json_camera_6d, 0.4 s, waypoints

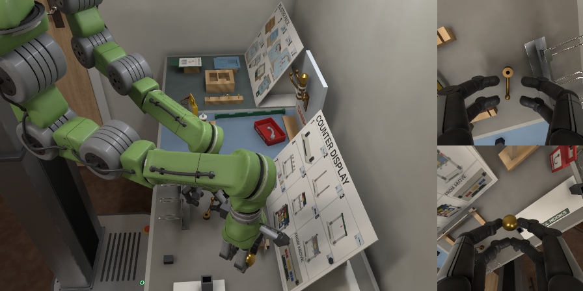R 50 232 770, 0 73 69, -53 59 -62, 21, tips 18 -18 146, 18 19 146, -18 6 142, -18 -6 142. L -35 169 1046, -1 74 68, -94 -23 23, 32, tips 18 24 130, 18 -24 131, -18 -24 130, -18 24 131. Base. Camera 887, 0 -73 -69
{"right": {"position": [0.050, 0.232, 0.770], "rotation": [0.850, 0.361, -0.384, -0.527, 0.586, -0.616], "gripper": 0.021, "thumb": [0.018, -0.018, 0.146], "index": [0.018, 0.019, 0.146], "middle": [-0.018, 0.006, 0.142], "ring": [-0.018, -0.006, 0.142]}, "left": {"position": [-0.035, 0.169, 1.046], "rotation": [-0.329, 0.637, -0.697, -0.944, -0.230, 0.235], "gripper": 0.032, "thumb": [0.018, 0.024, 0.130], "index": [0.018, -0.024, 0.131], "middle": [-0.018, -0.024, 0.130], "ring": [-0.018, 0.024, 0.131]}, "base": [0.000, 0.000, 0.000]}

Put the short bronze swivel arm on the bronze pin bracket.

{"right": {"position": [0.050, 0.232, 0.769], "rotation": [0.850, 0.361, -0.384, -0.527, 0.586, -0.616], "gripper": 0.006, "thumb": [0.018, -0.001, 0.139], "index": [0.018, -0.005, 0.136], "middle": [-0.018, -0.003, 0.136], "ring": [-0.018, 0.003, 0.136]}, "left": {"position": [-0.029, 0.201, 1.076], "rotation": [-0.319, 0.638, -0.700, -0.948, -0.224, 0.228], "gripper": 0.032, "thumb": [0.018, 0.024, 0.130], "index": [0.018, -0.024, 0.130], "middle": [-0.018, -0.024, 0.130], "ring": [-0.018, 0.024, 0.131]}, "base": [0.000, 0.000, 0.000]}
